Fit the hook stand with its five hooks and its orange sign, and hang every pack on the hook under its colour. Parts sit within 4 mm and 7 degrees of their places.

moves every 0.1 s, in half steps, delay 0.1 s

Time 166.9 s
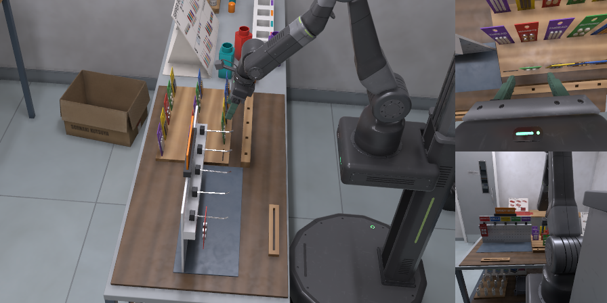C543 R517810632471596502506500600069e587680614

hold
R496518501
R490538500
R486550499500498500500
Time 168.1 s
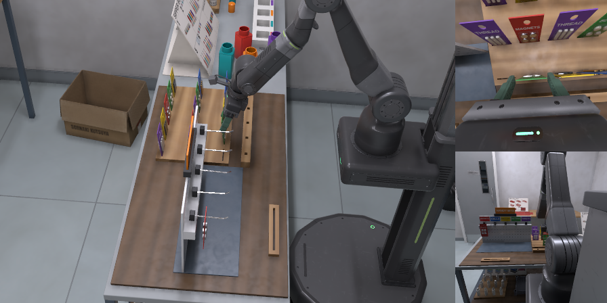C543 R512824632471596502505500600069e573688614

hold
hold
hold
R502500500500500500494
hold
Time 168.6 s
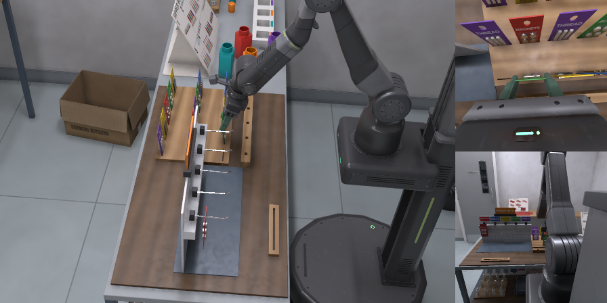C543 R512824632471596501505500600055e573688614

hold
R500478500
R501456494
R516446471500500502500
R533450446499500506500
R545454427500500508500
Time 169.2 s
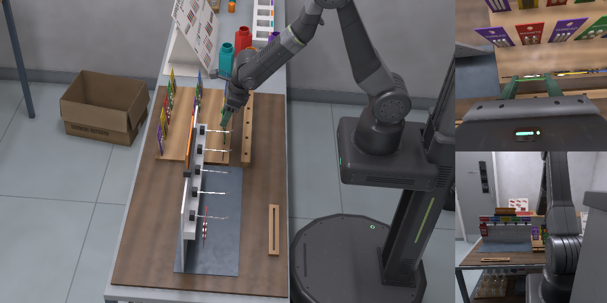C543 R514815628470595501505500600054e583682611

R549460420500500510500
R544462415500500510500
R538462414500500512500
R532460413499500514500
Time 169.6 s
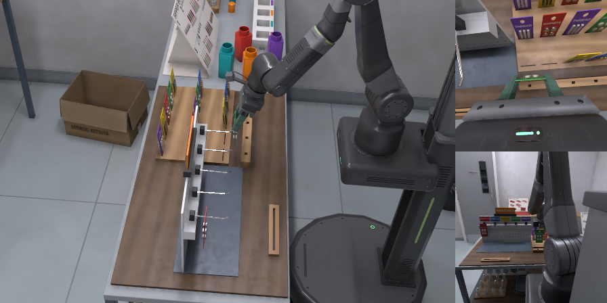C543 R523806610463593502506500600054e598675603

R526458413499498514500
R516462422500498512500
R509470436498500510500
R502480458498500508500
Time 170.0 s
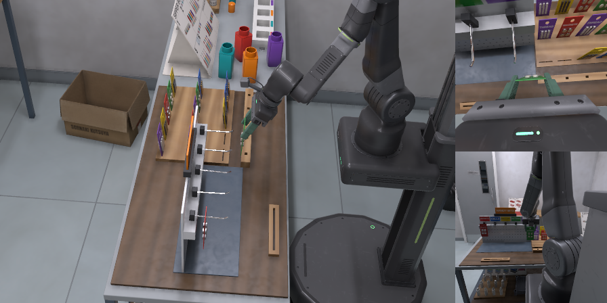C543 R528798592454589503505500600054e608672600

R499488475499500506500
R498492487499500504500
R500494492
hold
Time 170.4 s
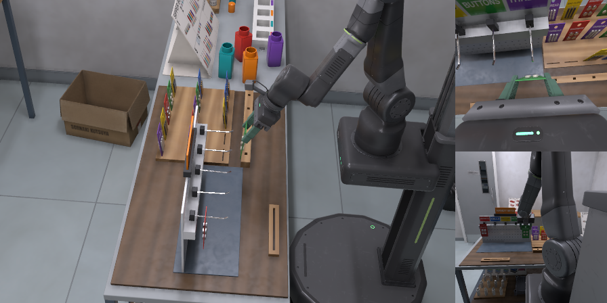C543 R528796587450587502505500600054e609672600

hold
hold
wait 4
R500500502
hold
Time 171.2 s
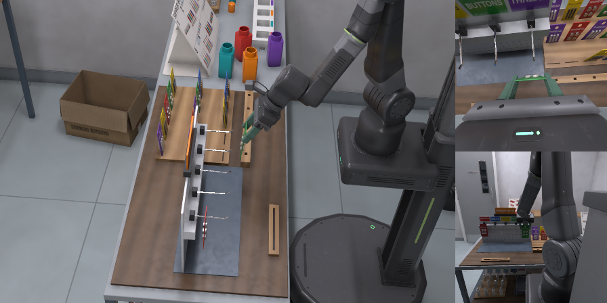C543 R527795587450587502505500600054e609672600

hold
hold
R498500481500500498500
R494502458499500494500
R489504434500500490500
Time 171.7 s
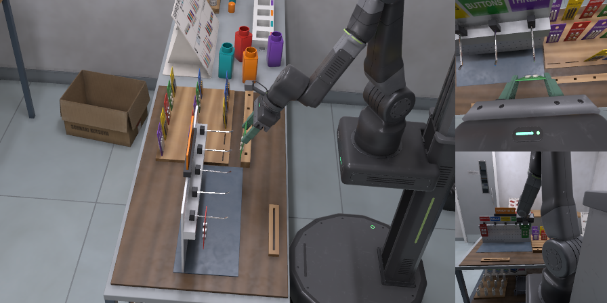C543 R527796584451587502505500600054e608673597

R485506423498500487500
R476508436498500489500
R467510461499498494500
R463510482
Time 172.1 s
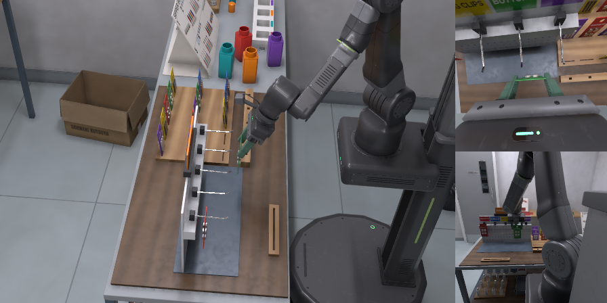C543 R522797570458591502505500600054e602676590

R464510497
R465508503
R462506505
R460502504500502500500
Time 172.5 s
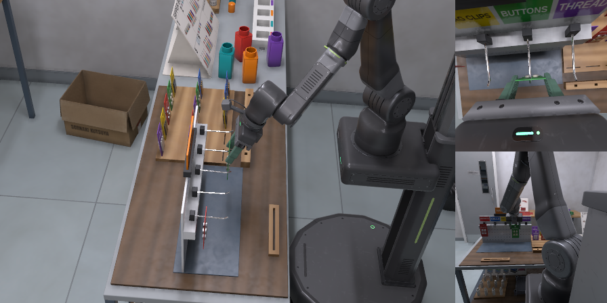C543 R514800569459591501504501600054e596679587

R458500504
R463498503
R469500504
R483504503
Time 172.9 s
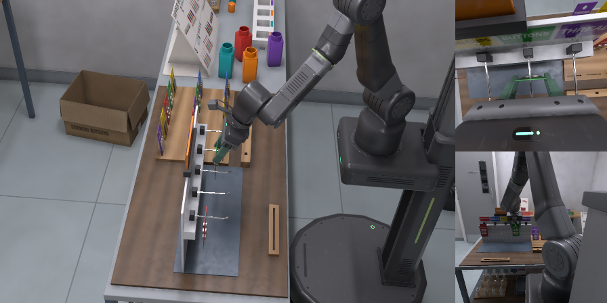C543 R505800569459591502505500600054e590682586

R496504501500500500514
R502502500
hold
hold
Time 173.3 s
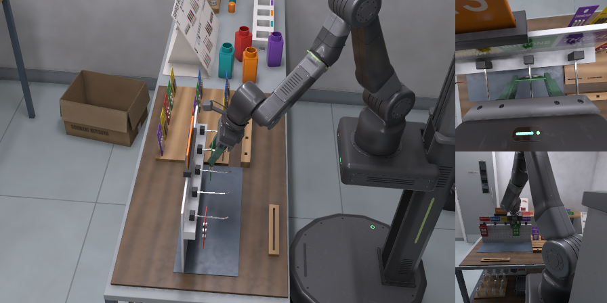C543 R503801569459591502505500600054e589682586

hold
hold
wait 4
R512476502
R522454504
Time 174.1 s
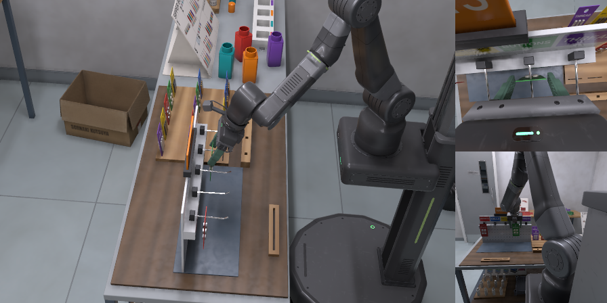C543 R504799569459591502505500600068e591681587

R528442522
R527444546498500498500
R519460577499500496500
R510480600501500494500
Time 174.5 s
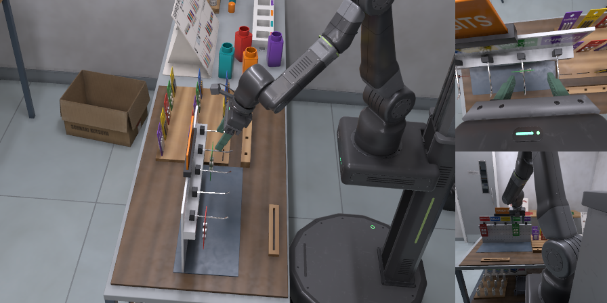C543 R509788578461592501505501600068e601675595

R505492609501500494500
R505496609501500496500
R508506610501502496500
R513518607501502496500
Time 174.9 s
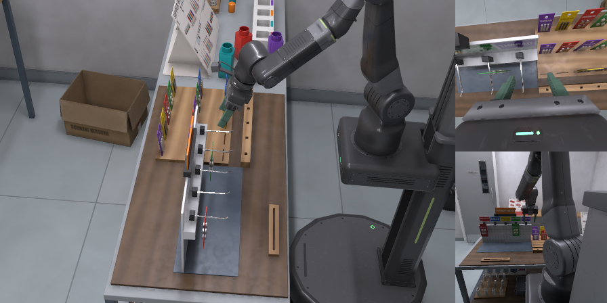C543 R510788602464593501505501600068e602674603

R514532603501500496500
R514540601501500496500
R514544601501502496500
R515544599501502496500
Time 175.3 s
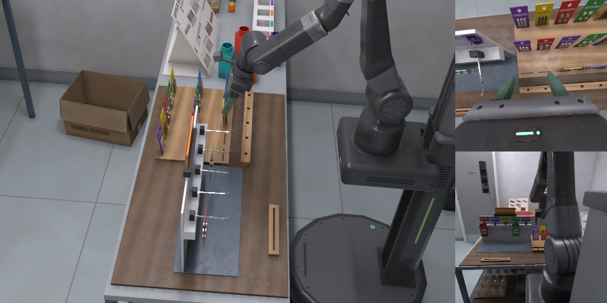C543 R513796624467594501505501600068e597675611

R515544599501500496500
R516544595501500496500
R514538582501500496500
R511530566
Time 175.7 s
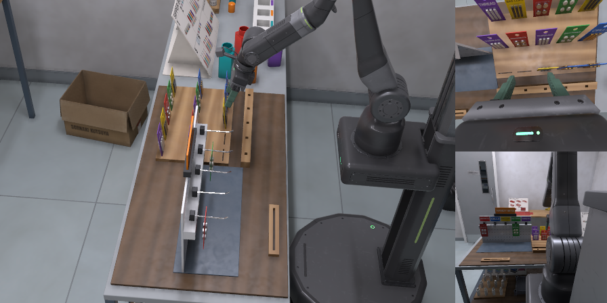C543 R516806645470595501505501600068e589679620

R509520545502502498500
R507512528
R503506515500500498500
R503502507
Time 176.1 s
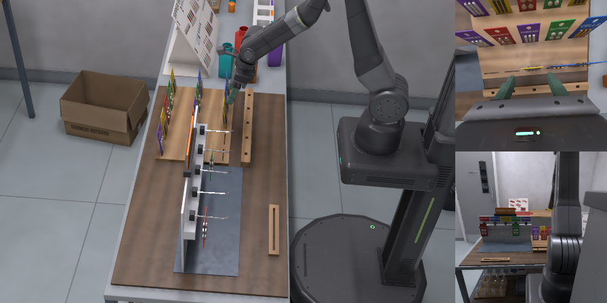C543 R517810652471596501506500600068e586681624

hold
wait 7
R502498498
hold
hold
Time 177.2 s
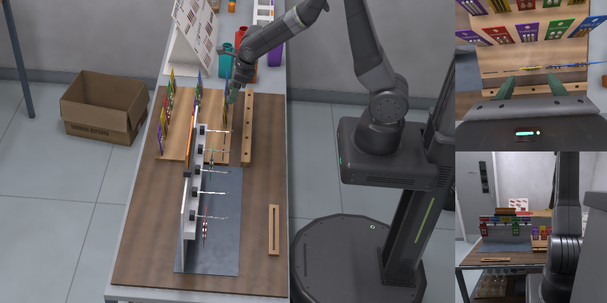C543 R518810652471596501506500600068e586681624

R496518499
R490538500
R485548501
R486548499
R488544500
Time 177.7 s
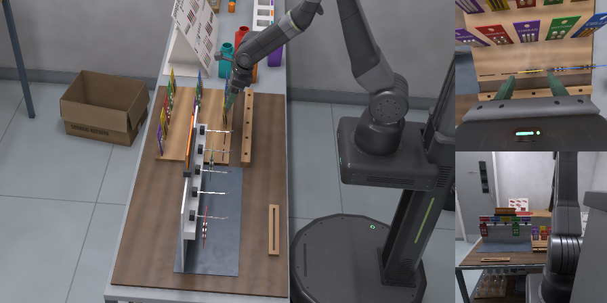C543 R515818652471596501506500600068e577687625

R490534500
R496518499
hold
hold
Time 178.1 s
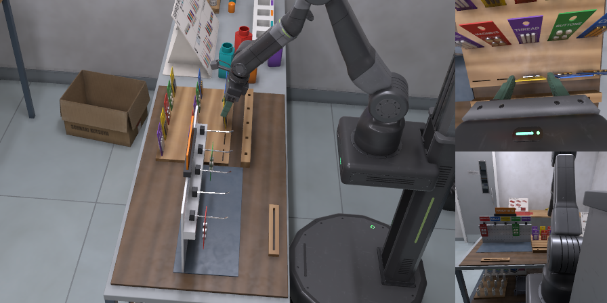C543 R513824652471596501506500600068e573690626

R502498500500500500483
hold
hold
hold
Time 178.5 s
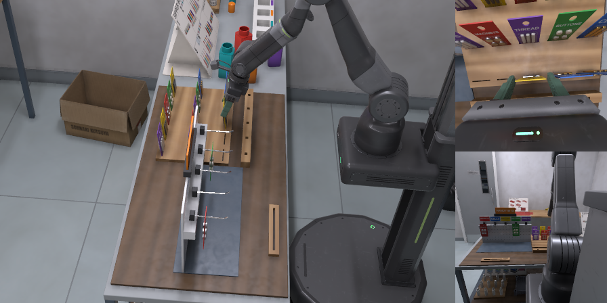C543 R513824652471596501506500600056e573690626

hold
hold
R502500498502500500495
hold
R502500500500500500500
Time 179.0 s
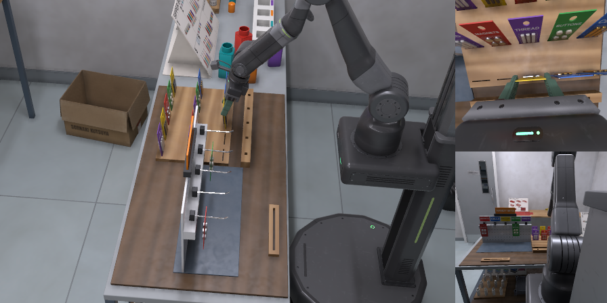C543 R513824652471596502506500600055e573690626

hold
hold
R500476498
R500456492
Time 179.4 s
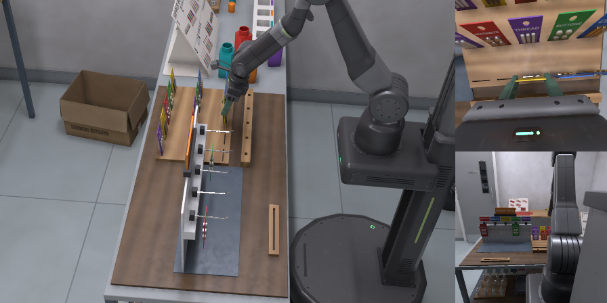C543 R513823652471596501506500600055e574689626

R509448465501500504500
R521456435501500506500
R530462414500500508500
R535470405498500508500
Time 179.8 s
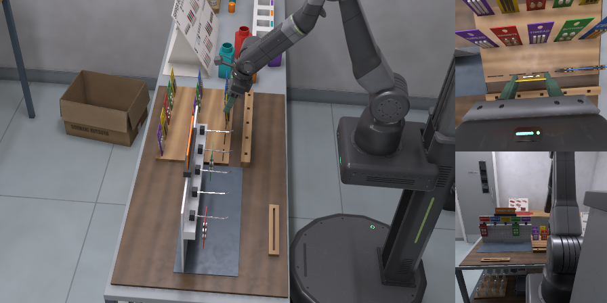C543 R516813640467594502506500600055e584681618

R536474403499500506500
R535474405501498506500
R536474403501498506500
R534476403498500508500
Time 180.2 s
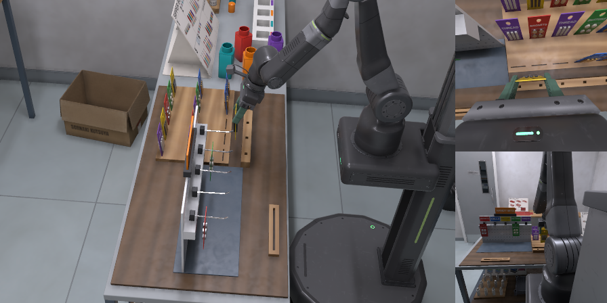C543 R524807619463593503505499600055e595676608

R528478402
R522480400499500506500
R512480398499500506500
R504478397498500508500
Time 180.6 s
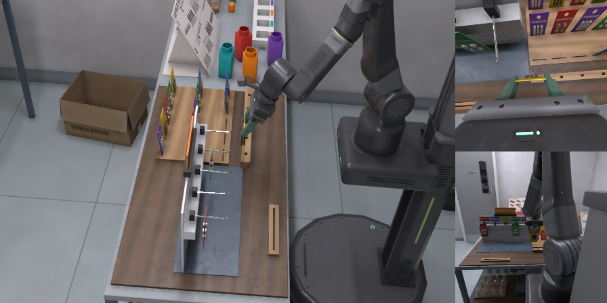C543 R528802597459591503505499600055e603674601

R501478396498500508500
R498478400498498508500
R496480409498498508500
R493482421498500508500
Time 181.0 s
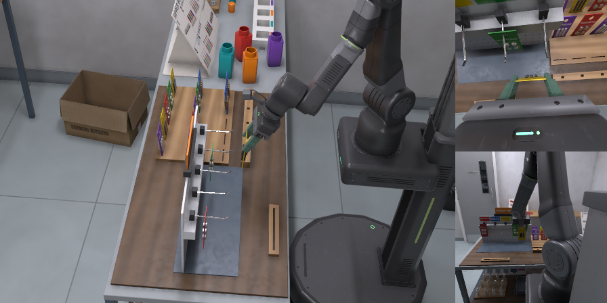C543 R528798575453588502505500600055e607674594

R495486444501500506500
R497490465499500504500
R498494481
R500496490500500502500
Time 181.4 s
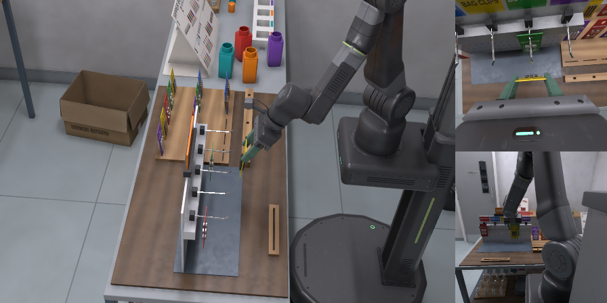C543 R527796566450587502505500600055e607674590

hold
R500498500
hold
hold
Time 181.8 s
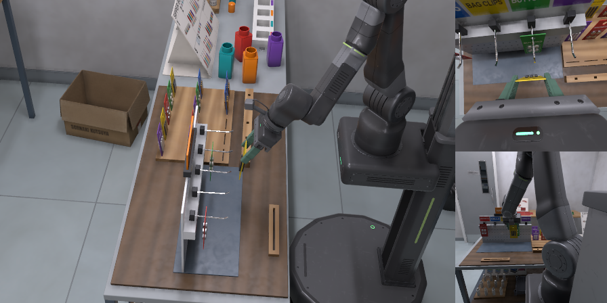C543 R527795565450586503505500600055e607674590

hold
hold
hold
R501500504
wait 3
R496502481500500498500
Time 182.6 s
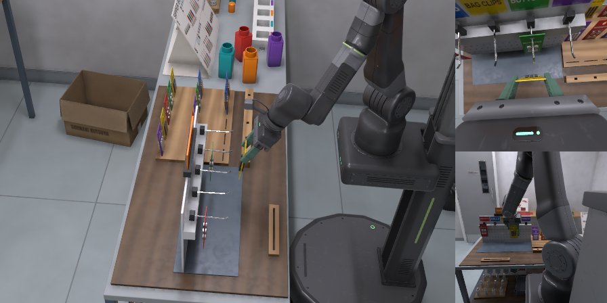C543 R527796566450586502505500600055e607674590

R492504458499500494500
R491508433500500490500
R487510422498500487500
R476512436498500487500
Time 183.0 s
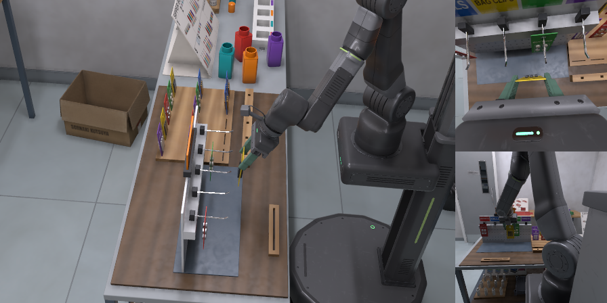C543 R525797555455589502505500600055e603678582

R465510460
R463508482
R464508497500498500500
R464506505
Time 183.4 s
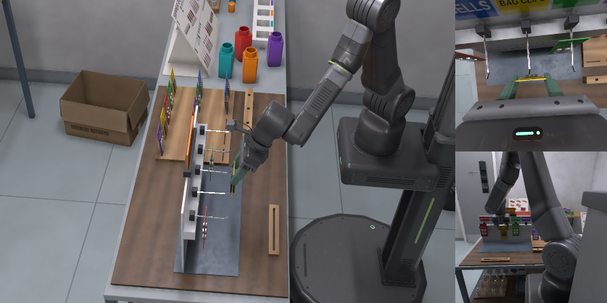C543 R517800547459591502505500600055e597682577

R460502506500500500500
R458498504
R458496504
R462496505
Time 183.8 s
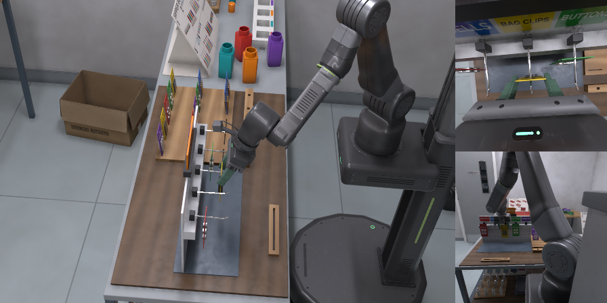C543 R508800547459591502505500600055e591685576

R469496504
R483500503
R495506503500500500514
hold
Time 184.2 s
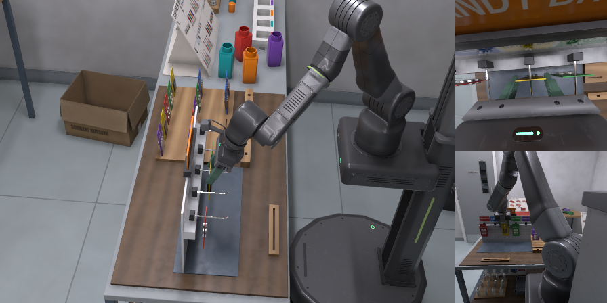C543 R502801548459591502505500600055e588687576

hold
hold
hold
hold
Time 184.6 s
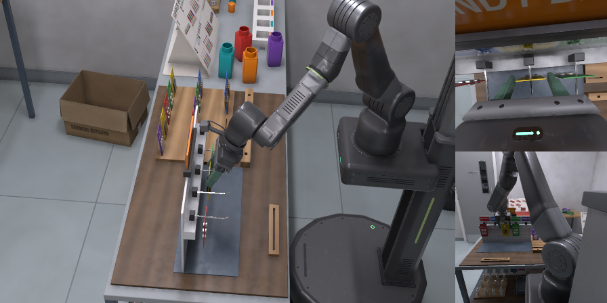C543 R502801548459591502505500600069e588687576

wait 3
R512478500
R522456504
R531442520
R531442541
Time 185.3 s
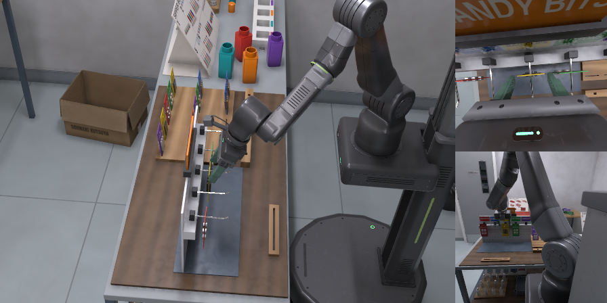C543 R506793549459591502504500600069e594682579

R523460570
R514482595
R511492606
R511492606500502500500
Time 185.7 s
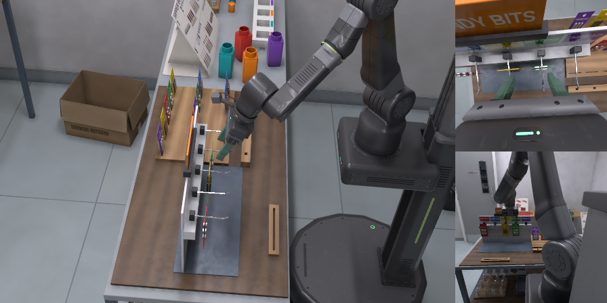C543 R510788567459591502504500600069e601676590

R512492604
R512494604
R511496606500500498500
R511496606
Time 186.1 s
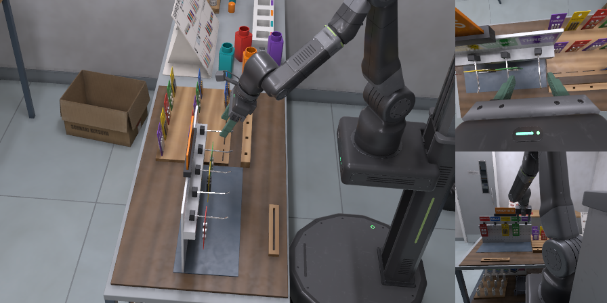C543 R512787590460592501505501600069e605673600

R512502604
R512508604
R510518602
R510526600
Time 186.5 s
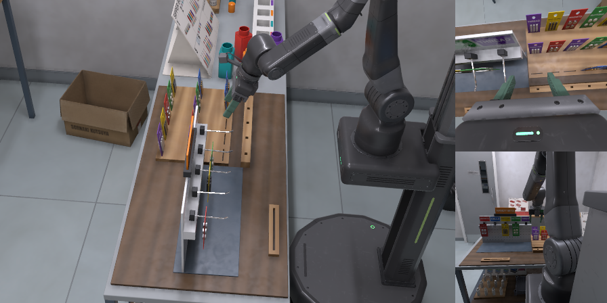C543 R514789613460592501505501600069e605672607

R510532600502502498500
R510534600
R511534598
R513534598
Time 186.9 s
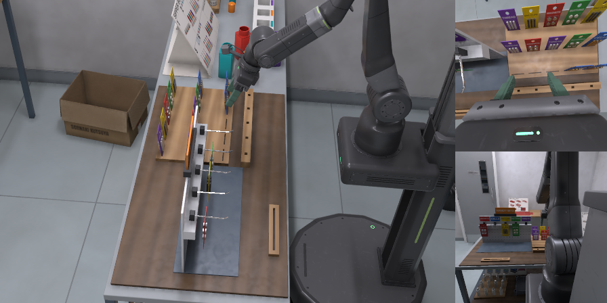C543 R516796635461592502505500600069e599674615

R511534598
R511536598
R511534596
R512532592
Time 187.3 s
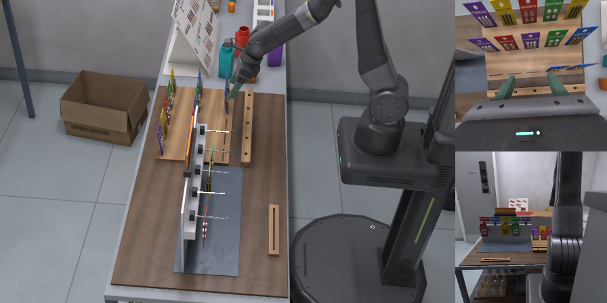C543 R519804656461592502505500600069e592678625

R510528580
R508522561
R506514540
R505508524
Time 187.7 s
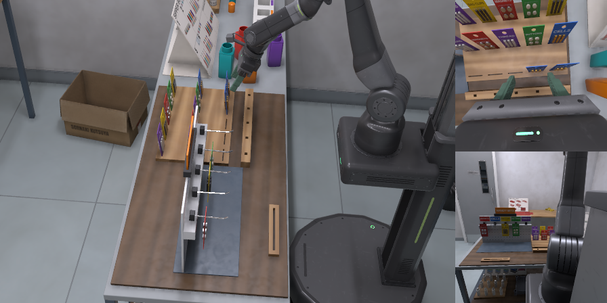C543 R520809670461592502505500600069e588682633

R504502513
R503502507
hold
hold
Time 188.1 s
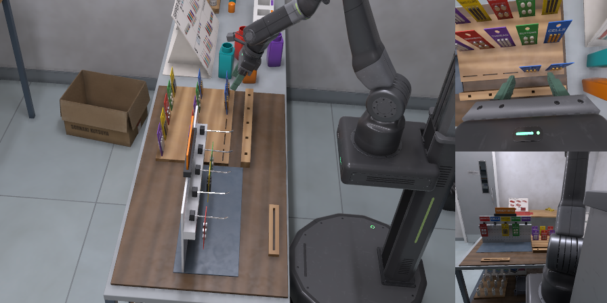C543 R520810672461592502506500600069e587682635

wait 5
R503498496
hold
hold
R500498498
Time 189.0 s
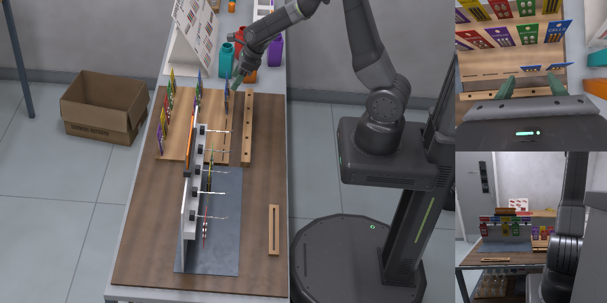C543 R520810672461592502506500600069e587682634

hold
R500502498
R494516501
R484534501500500498500
R480544500
R480546500
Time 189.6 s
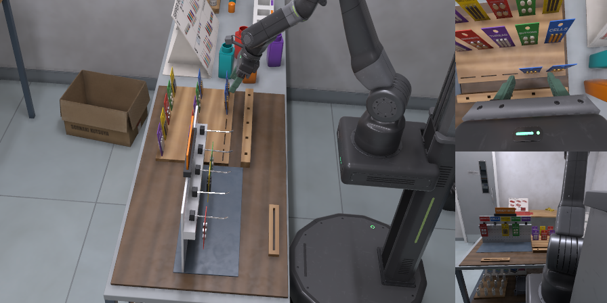C543 R518815672462592502506500600069e581686636

R484542501
R488534500
R494516499
hold
